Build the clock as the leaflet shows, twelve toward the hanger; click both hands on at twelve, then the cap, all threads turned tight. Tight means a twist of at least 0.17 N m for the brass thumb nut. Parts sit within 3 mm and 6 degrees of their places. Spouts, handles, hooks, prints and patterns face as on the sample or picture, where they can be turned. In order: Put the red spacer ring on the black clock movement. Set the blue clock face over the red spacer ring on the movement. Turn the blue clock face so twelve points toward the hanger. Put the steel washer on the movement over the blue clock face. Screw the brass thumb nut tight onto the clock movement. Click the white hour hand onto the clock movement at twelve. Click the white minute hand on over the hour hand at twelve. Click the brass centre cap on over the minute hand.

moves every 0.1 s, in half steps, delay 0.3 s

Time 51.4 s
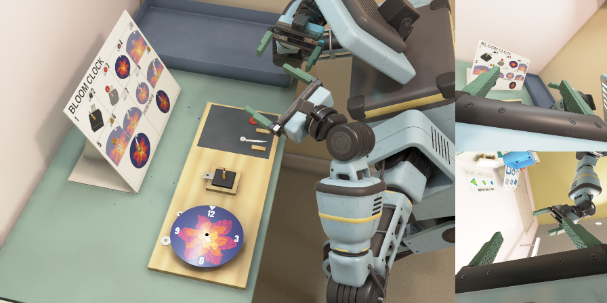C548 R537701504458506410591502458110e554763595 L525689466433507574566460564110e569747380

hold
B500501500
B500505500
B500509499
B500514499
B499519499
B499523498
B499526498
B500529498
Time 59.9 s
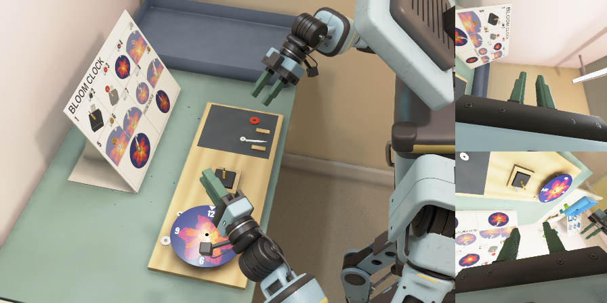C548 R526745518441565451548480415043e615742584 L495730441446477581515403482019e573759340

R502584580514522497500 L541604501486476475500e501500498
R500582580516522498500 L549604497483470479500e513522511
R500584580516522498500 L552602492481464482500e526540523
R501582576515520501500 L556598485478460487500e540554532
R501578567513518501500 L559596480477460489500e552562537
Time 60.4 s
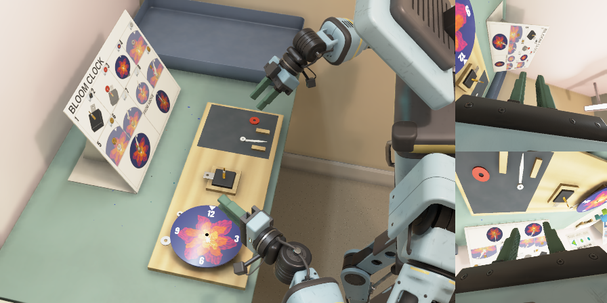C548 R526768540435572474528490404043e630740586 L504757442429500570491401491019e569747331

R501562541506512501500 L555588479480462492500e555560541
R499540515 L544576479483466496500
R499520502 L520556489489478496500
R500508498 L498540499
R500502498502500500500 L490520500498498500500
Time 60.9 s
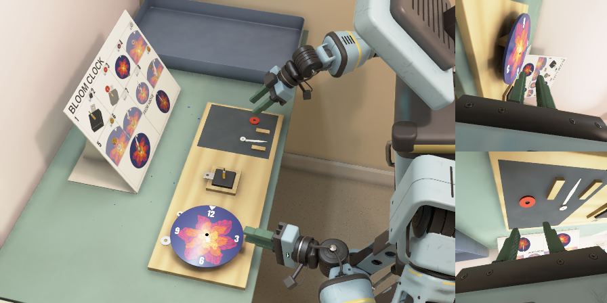C548 R526788556433573491513499401043e637743584 L519783437410519539481402505019e581761339

hold
hold
hold
R501512498499500502500 L500500500
R503524495499498502500
R505534495
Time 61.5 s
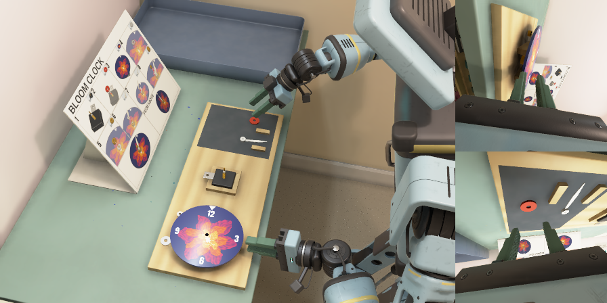C548 R526790556433573491513500401043e637745583 L520790436408521532480402507019e585766344

R501536498
R500532500
R500522500
R500512500
hold
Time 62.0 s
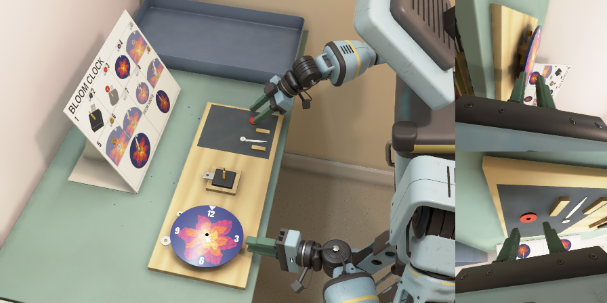C548 R526797555432573490514500401043e638748581 L520790436408521532480402507019e585766344

hold
R500502500
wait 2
R500502500500500500460
R500502500500500500460
R500502498500500500466
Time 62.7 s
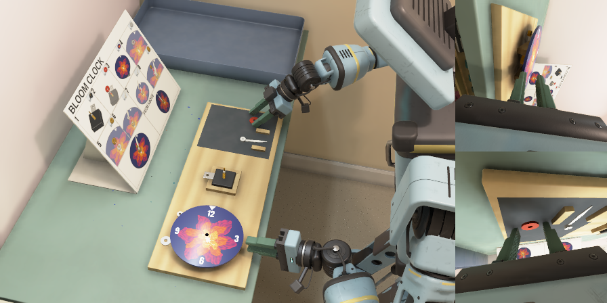C548 R526800555432573490514500401043e638749580 L520790436408521532480402507019e585766344

hold
R500492498
R499470496
R489454478500496500500
R476456442500488498500
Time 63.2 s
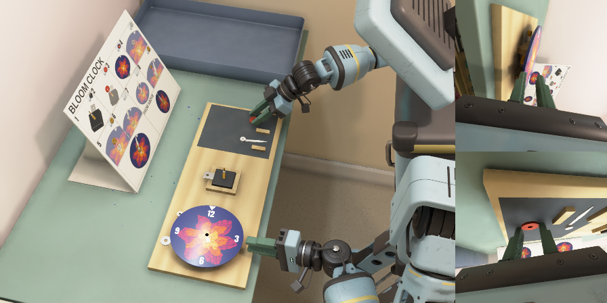C548 R526800556432573491514500401029e638749580 L520790436408521532480402507019e585766344

R466464416500482498500
R462468406500480500500
R461468404500480500500
R463468402500480500500
R463470402500480500500
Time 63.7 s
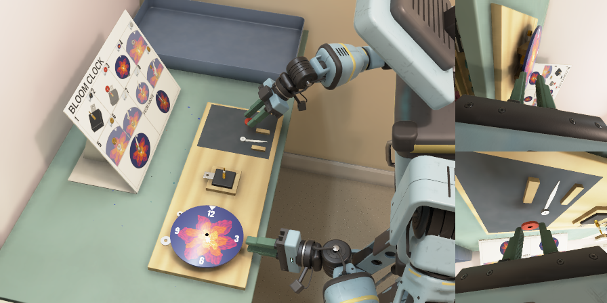C548 R521789542434573484523500403029e631751579 L520790436408521532480402507019e585766344

R461474402498480500500
R461480402498480500500
R460488400500480500500
R464496408500482502500
R470504423499486502500
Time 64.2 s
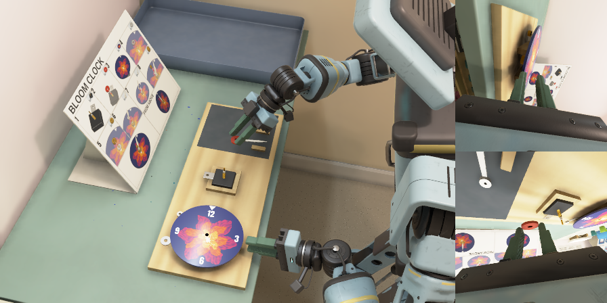C548 R510781515438573472541500409027e612759569 L520790436408521532480402507019e585766344

R479510447499490502500
R491514478
R499514496
hold
hold
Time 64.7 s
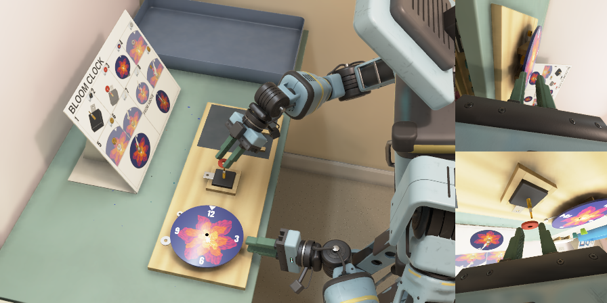C548 R502782494441572463553500415027e597762556 L520790436408521532480402507019e585766344

hold
hold
R502502500500500498500
R505506497
R503516497
R501524498
